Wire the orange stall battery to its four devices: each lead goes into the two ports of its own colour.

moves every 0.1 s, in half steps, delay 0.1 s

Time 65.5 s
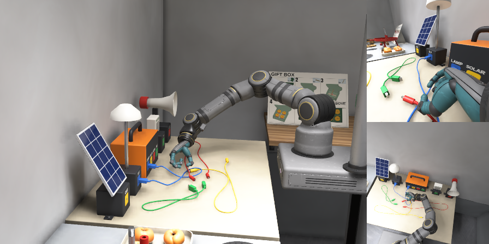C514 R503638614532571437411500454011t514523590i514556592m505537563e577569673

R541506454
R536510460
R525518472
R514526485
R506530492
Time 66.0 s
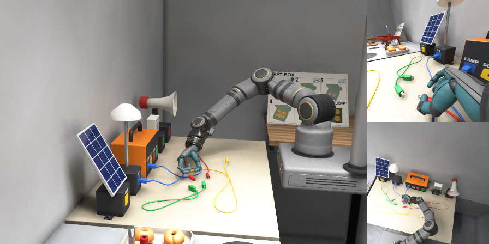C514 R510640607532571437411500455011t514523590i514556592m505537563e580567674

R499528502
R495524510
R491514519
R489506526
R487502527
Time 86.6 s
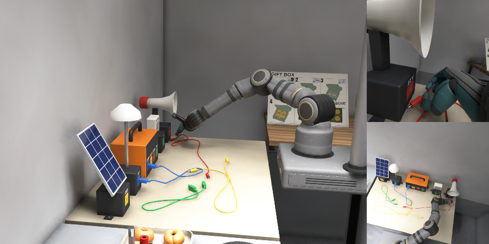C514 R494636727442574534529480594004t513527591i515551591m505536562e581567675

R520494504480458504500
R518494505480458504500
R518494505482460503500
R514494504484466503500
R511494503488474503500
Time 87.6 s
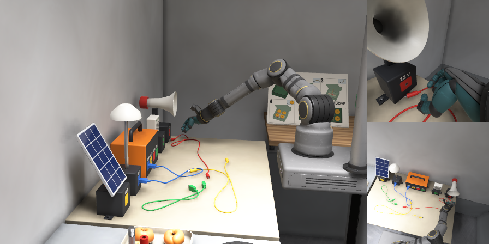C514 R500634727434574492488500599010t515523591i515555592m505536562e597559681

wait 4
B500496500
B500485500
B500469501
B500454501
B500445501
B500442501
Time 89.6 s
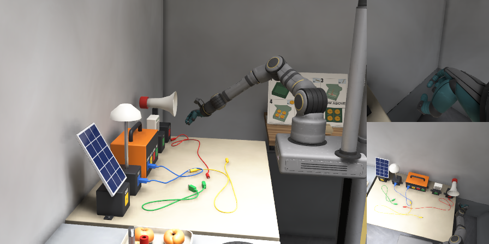C514 R504634762434574491487500599010t515523591i515555592m505536562e602559717

R494490487501490502500
R488482472499476504500
R474476447500452506500
R464482427498432507500
R455504411498420507500
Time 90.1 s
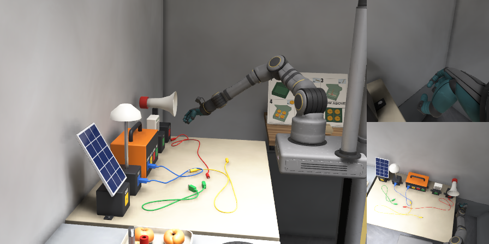C514 R501631756434573480470499595010t515523591i515555592m505536562e604558717

R454526407497420505500
R461538422497436503500
R471538442498456501500
R485526469
hold
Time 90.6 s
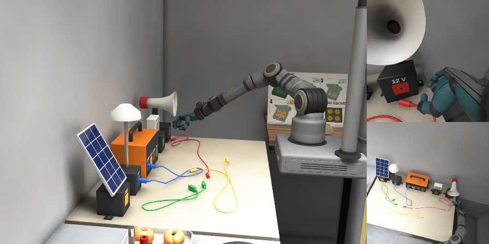C514 R493637738450571450429500571010t515523591i515555592m505536562e600566719

hold
hold
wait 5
R497504490
R496508480499502498500
R494516471499504498500
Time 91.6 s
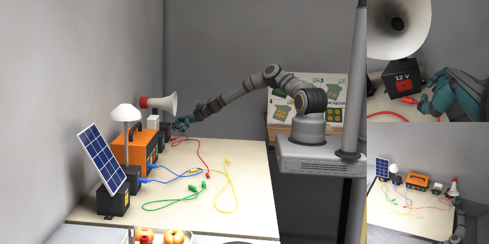C514 R493638737450571449428500570010t515523591i515555592m505536562e599568719

R492522467500506500500
R494530473
R495530483
R498526492
R497518497
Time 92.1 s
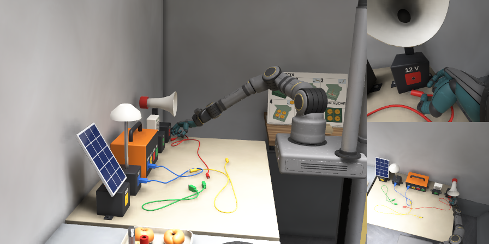C514 R492643731449571451430500572010t515523591i515555592m505536562e600571720

R499510498
hold
hold
hold
hold
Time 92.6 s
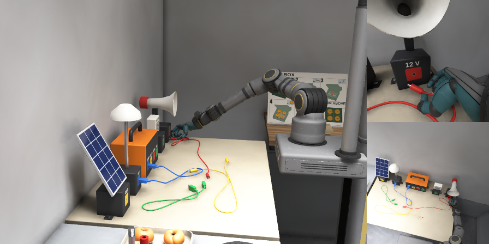C514 R492645731449571451430500572010t515523591i515555591m505536562e600573720

hold
hold
Ri499501500
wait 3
R499502498503506495500
R501502496508512491500
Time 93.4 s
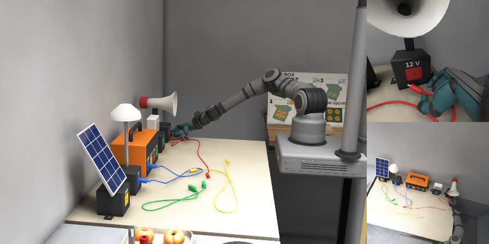C514 R492645731449571451430500572010t515523591i514556591m505536562e600573720

R500502494511516486500
R500502494511516488500i500499500
R501500496508512491500
hold
R500500500
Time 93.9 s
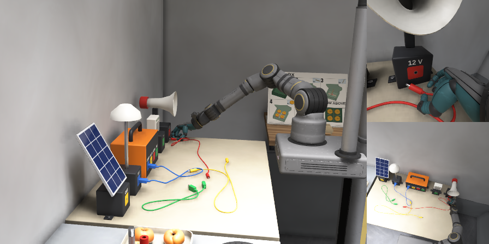C514 R492646730450577461438500578010t515524590i514555592m505536562e597567717

hold
hold
hold
Rt499500500
hold
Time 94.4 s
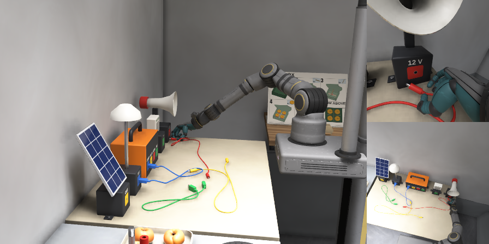C514 R492646730450578461438500579010t515524591i514555592m505536562e596567717

hold
hold
hold
R499502498t500499500
hold
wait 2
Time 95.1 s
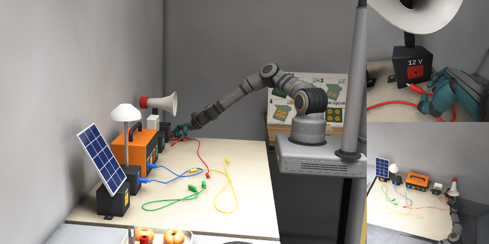C514 R492646730450578461438500579010t515523590i514555592m505536562e596567717

Rt499499500
hold
hold
hold
hold
R498490501
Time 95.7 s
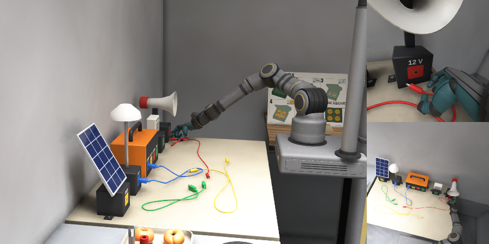C514 R492646730450578461438500579010t514524590i514555592m505536562e596567717

R499480504
R504464513
R507456523
R508460529t501500500
R508470527
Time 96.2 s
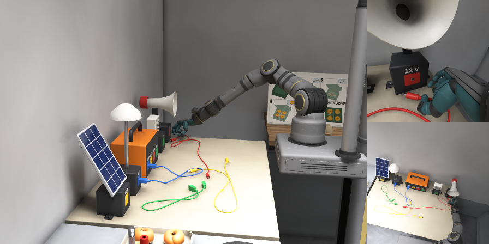C514 R492640733450578461438500579011t514523590i514555592m505536562e596562716

R505484517
hold
hold
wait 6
R500506492497498503500
R497512482493494506500
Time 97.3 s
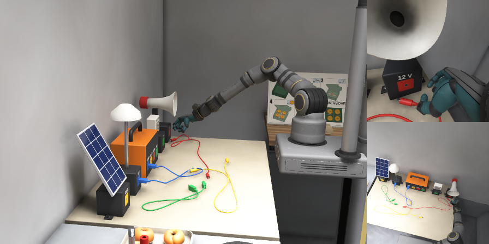C514 R493637735450578461438500579010t515523590i514555592m505536562e597559715

R496520472490492509500
R495524468489490512500
R496528472493492510500
R497528482
R498524492499498502500
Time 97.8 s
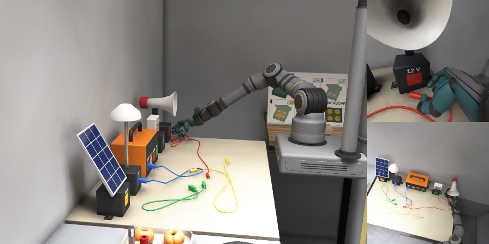C514 R492641730448572454434501575010t515523590i514555592m505536562e601568719

R498520499
hold
hold
hold
hold
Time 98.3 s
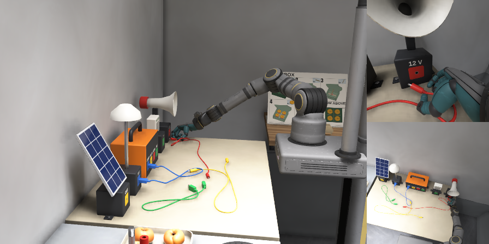C514 R492645729448571453433500575010t515523590i514555592m505536562e601573720

hold
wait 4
R501500498503506497500
R501502496508514491500
R500502494511518488500
R498502494511520486500e479472485
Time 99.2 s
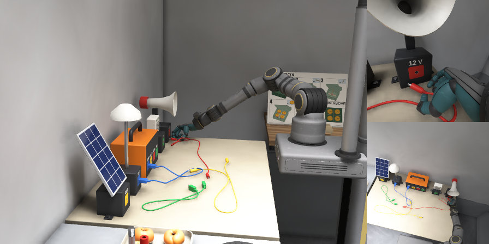C514 R492645729447574457437500578010t515523590i514555592m505536562e601571720

hold
hold
hold
Rt500501500
hold
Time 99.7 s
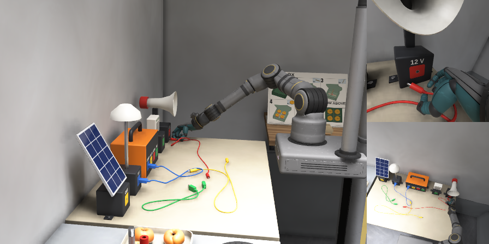C514 R492646729448578464443500582010t515523590i514555592m505536562e598568718

hold
hold
Rt499500500
hold
hold
R501502496502504499500t500505500i501495500
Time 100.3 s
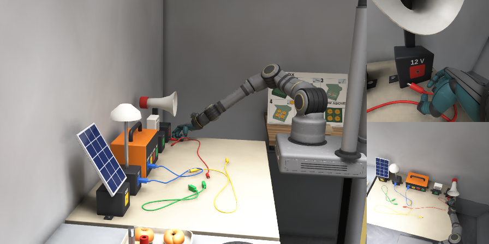C514 R492646729448578464443500582010t514523590i514555592m505536562e598568718

R502504493502508499500
Ri500495500
Ri500495500
Ri500495500
Rt500502500i501495500
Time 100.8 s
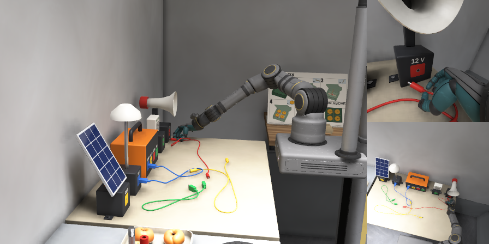C514 R493646728447578466446499584002t515528590i515549592m505536562e598568719

Rt500503500i501495500
Rt500504500i501495499
Rt500504500i501495499
R498500501t500503498i500496498
R498496501t500504497i500495497m500500499
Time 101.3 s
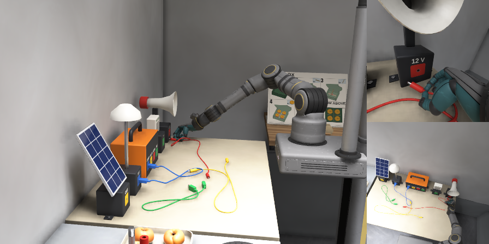C514 R493646728447578466446499584000t515529591i516544592m505536562e598568719

R498488499t500506497m500500498
R498474499i501494496m500500498
R498464499t500507497m500500498
R498458501i502493496m500500497
R500460500t501508496i502492495
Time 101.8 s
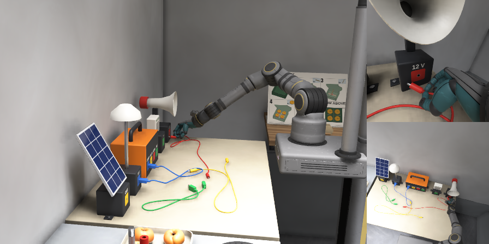C514 R492642728447578466446499584000t514529591i516543592m505536560e598565717

R500466500t501509496m500500497
R500476500t502510495i501491494
R500486500
Rm500501498
Rt501507497i501494496
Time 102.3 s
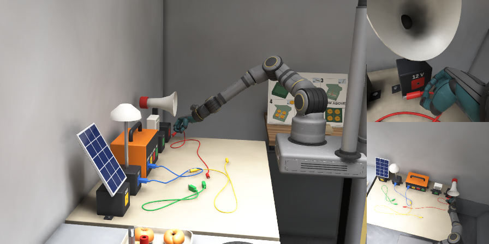C514 R492636728447578466446499584000t514531590i516542591m505536556e598559715

Rt501504499i501496498
Rm500500501
Rt501504498m500500502
Rt501505498i500496497
Ri500495497
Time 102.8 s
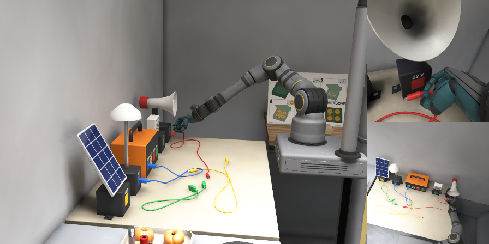C514 R492636728447578466446499584000t514531590i517541591m505537556e598558715

Rt501506497
R496500501500494500500t501503498i500498498m500500501
R493500504499486498500t501497499i499507499m500499503
R488502510499476498500t501493500i498513500m500500504
R485502513500466500500t500491501i498513501m500500504
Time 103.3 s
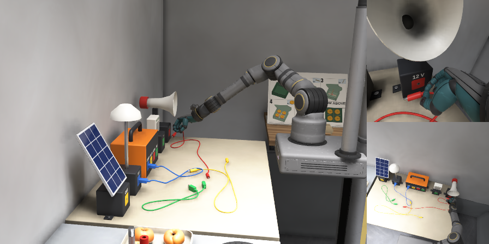C514 R492636728449578464442500581000t514531590i516544591m505537559e597558714

R484502515500462500500t500494501m500500503
R484500515500458500500
R475500514500458500500i499506501
R470502511500456500500
R465504508499454498500i498513504
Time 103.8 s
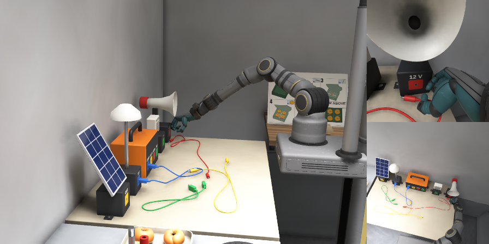C514 R491636732460578452422499563005t514524591i516545588m505536562e591560712

R463504502499454498500i497518506
R463504496499460496500i496521507
R469506486499466496500i497521507
Ri496522508
R477502480499488498500i496524509
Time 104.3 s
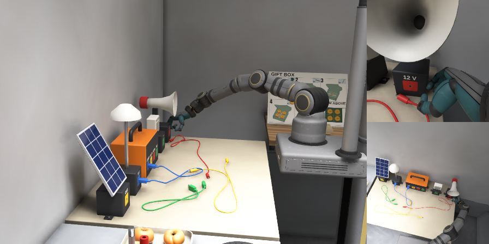C514 R488637736475578443408499540006t514523591i516547585m505537562e583573710

Ri496527509
Ri495529510
Ri495531510
Ri495534509
Ri495535509
Ri495536508
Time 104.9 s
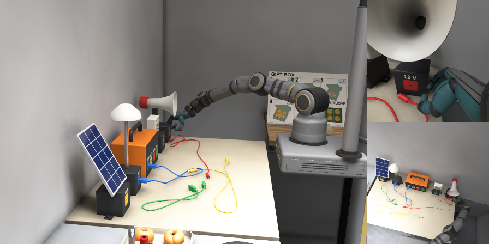C514 R489636736476578442407499537006t514523591i516547587m505537562e582576710

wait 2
R486504475
R498504473499498498500
R509504472499506498500
R513506471501514496500
R511508472503524495500i496529505
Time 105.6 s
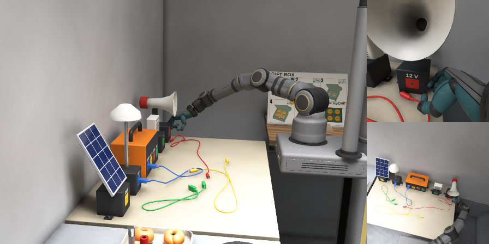C514 R491636735474578443408499540011t514523591i514557590m505537562e584571711

R505510476502532493500i497524504
R500508479502538493500i498519503
R501508481502540493500i498515503
R502506485502542493500i499511502
R505506488502542493500i499507502
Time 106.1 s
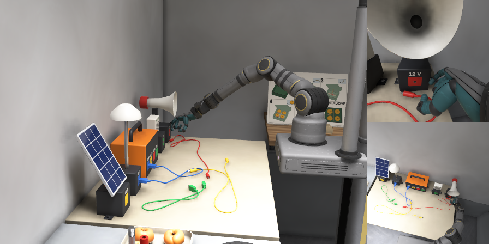C514 R493636732462580453422500563017t514523591i512569595m505537562e591559711

R506502492503542495500i500502501
R510500491503542495500i501493500
R512500492503544495500i502484497
R510500491503544495500i502484496
R510500491503544495500i502489496
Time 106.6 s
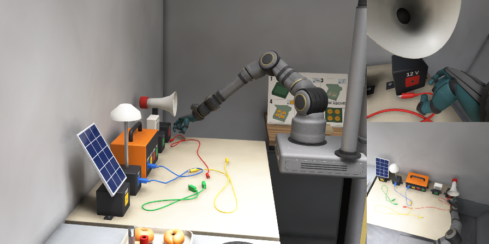C514 R495637731452582468447502584014t514523591i513564595m505537562e594553710

R510500491505542496500i501495498e492490488
R508500493505536496500e490494488
R507500496503530497500e489498491
R503500497501518498500
hold
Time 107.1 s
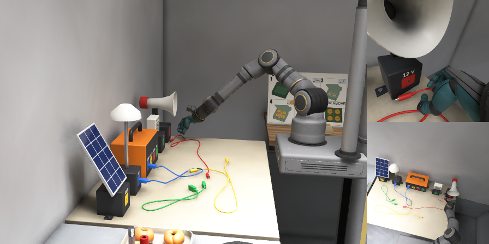C514 R496637730448584485472500596010t514524591i514556592m505537562e592551707

hold
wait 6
R490502495502496499500t499493500i499506499
R481508491503492497500t499492500i499507499
R473512487503488497500
R473512487503488497500
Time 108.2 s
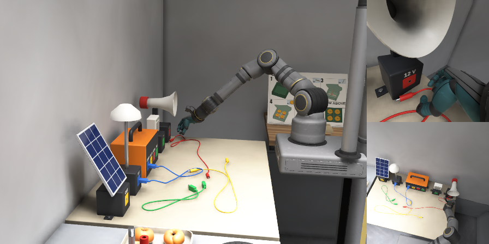C514 R495638729449585486472499596017t514519591i514560591m505537562e590551706

R483508490
R492504494502496499500
hold
hold
hold
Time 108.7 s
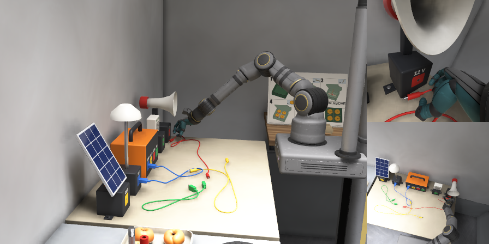C514 R492639727451586484467498594022t513516591i514563591m505537562e588553706

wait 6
R499498502
hold
R501498502
hold
hold
hold
R501498504499508502500t500497500i500503500
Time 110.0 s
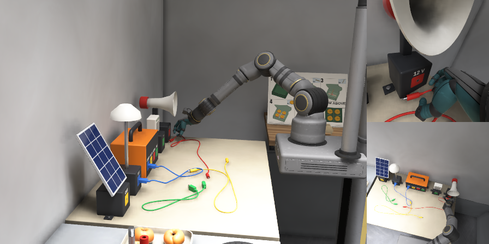C514 R492639727451585484467498594022t513516591i514563591m505537562e588553706

R504498505497514505500t499492501i499508502
R505496509496524507500t499491504i499509504
R507496510496528509500
R506496513496528509500
R505498509496524509500
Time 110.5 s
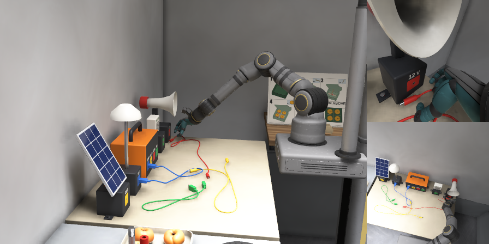C514 R493639729445583490480499598035t512507594i512572595m505537562e588553706

R504498505t500499500
hold
R501498502500502500500
R501500502
hold
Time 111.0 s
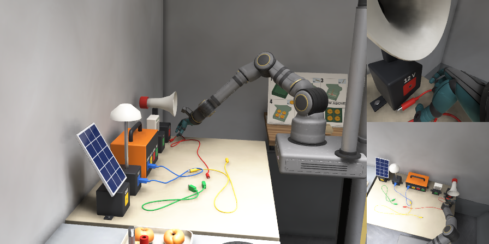C514 R493638730441581493489500599036t512506594i512573595m505537562e587554706

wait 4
R494506500502500499500
R487514500
R484522501504500501500
R484526501e487530506
R490526501
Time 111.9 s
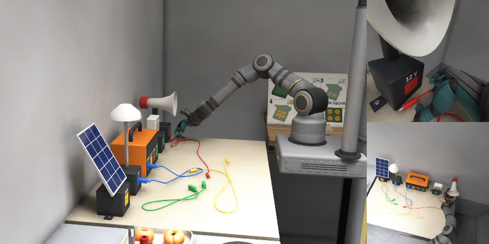C514 R492640730442581494489499599036t512506594i512573595m505537562e586556706

R498524499
R508516493
R518508489
R524502483
R530502481
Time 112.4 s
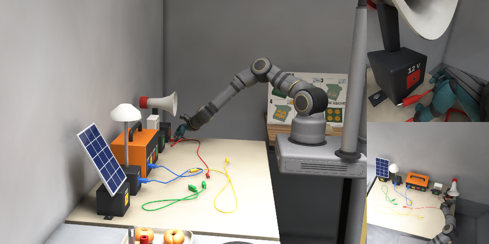C514 R492645730441581495489498599036t513506594i512573595m505537562e585559707

R531502478
R533500478
R533500478
R531500478t498499500
R523496485
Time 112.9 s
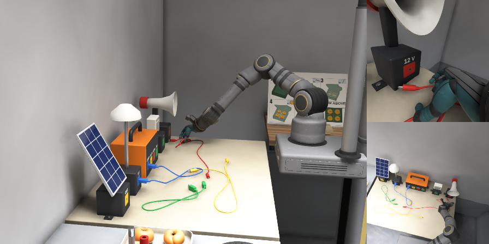C514 R498645725441581495489498599036t514506594i512573595m505537562e588556707

R512490490t498499500
R500476500
R491464505e509482495
R487458506t501500500
R487460506
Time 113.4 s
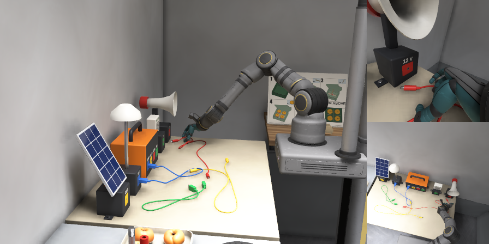C514 R501642723441581495489498599037t512505594i512573595m505537562e590552707

R490472503
hold
R498496501
hold
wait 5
R499500504499492502500t500506496i500495496
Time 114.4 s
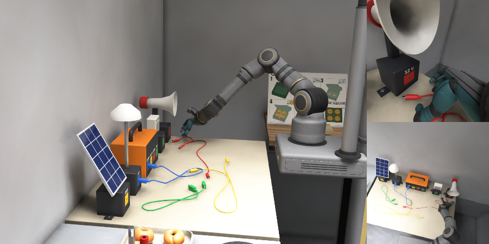C514 R499636724441581495489498599037t513506594i512573595m505537562e591550705

R498500509497484505500t501511496i501489496
R498502515496472507500t501511497i502489497
R497504520495464510500t501510499i501490500
R496504522495458510500t501509500i501495500
R496504522493456510500i501495500
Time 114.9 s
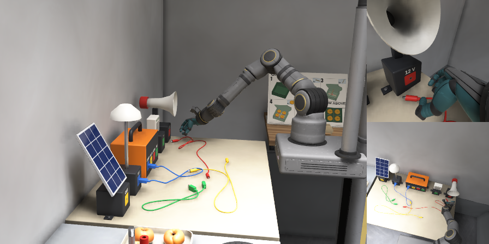C514 R498637726439578483472499596017t514518591i514560592m505537562e594551709

R496502522493456512500t499497500i500497499
R496504522493458512500t500504497i502489496m500500498
R497502520495464510500t500499499i500499500m499500500
R498502515496472507500t501502500m500500501
R498500509497482505500t501504499i500498499m500500501
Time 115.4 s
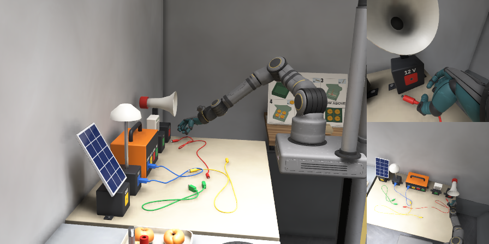C514 R498637730442572461444500583009t514523590i515553590m505537562e604560718

Rt500501501i499502501
hold
hold
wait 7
R498500499
hold
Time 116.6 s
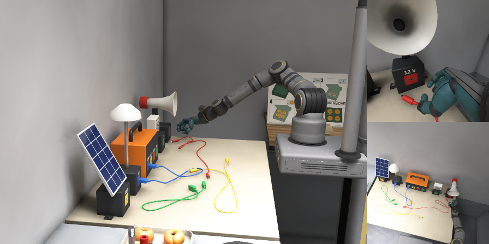C514 R498637731443571458440500580010t514523591i514556592m505537562e606564720

hold
hold
R497504490
R492510481
R489518470
R486524467500502500500
